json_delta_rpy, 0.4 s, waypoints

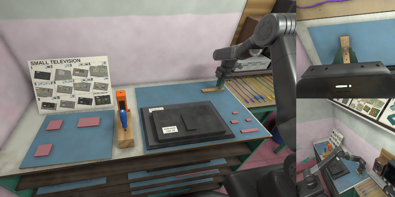R 704 -144 47, 0 0 -100, -100 0 0, 21. Base. Camera -12 459 637, 74 -12 -66, -16 -99 0

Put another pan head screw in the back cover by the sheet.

{"arm": {"position": {"x": 0.0, "y": 0.1, "z": -9.0}}, "base": {"forward": 0.0, "left": 0.1, "turn_left": 0.0}}
